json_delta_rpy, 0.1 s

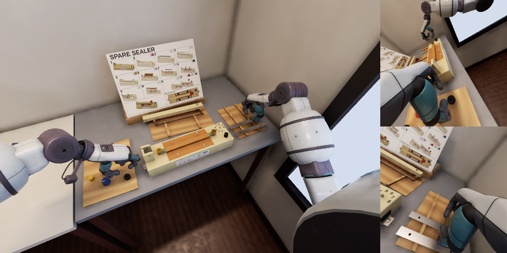R 599 -550 873, 0 9 -100, 100 -7 0, 11, tips 24 36 133, 26 80 135, 9 55 93. L 553 69 876, -1 0 -100, -13 99 0, 16, tips 24 -33 133, 26 -84 135, 9 -54 93. Base. Head -24 48. Camera 154 -32 1496, 61 -27 -75, -41 -91 0

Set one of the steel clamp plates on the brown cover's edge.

{"right": {"position": {"x": -0.3, "y": 1.8, "z": -2.5}}, "left": {"grip": 0.14}}
